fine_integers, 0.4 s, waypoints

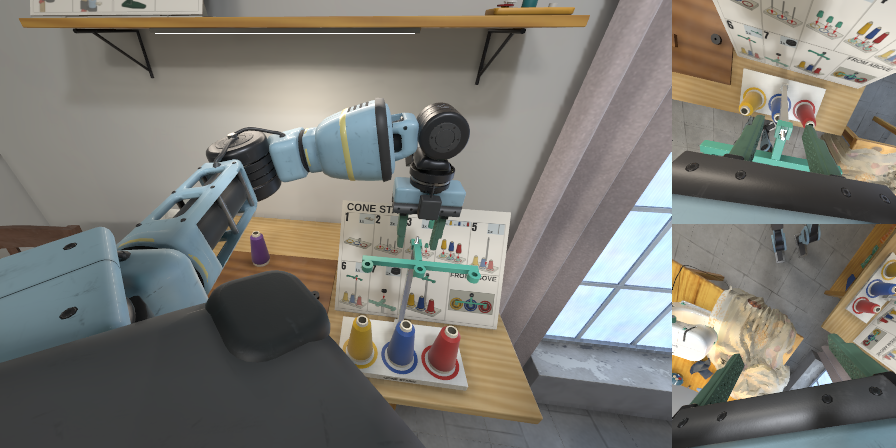R 402 -159 498, 0 0 -100, 0 100 0, 110. L 479 316 305, -1 0 -100, 71 -70 0, 50. Base. Head 53 34. Camera 98 70 637, 50 66 -56, 80 -61 0
40157,-15915,49783,4,31388,50,11000,47933,31599,30501,-28947,-12129,82,5049,0,0,0,9195,6002

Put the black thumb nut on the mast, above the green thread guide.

40157,-15915,49785,24,31415,20,11000,47602,32519,34900,-29018,-12030,-82,5049,11,28,-10,9189,6006
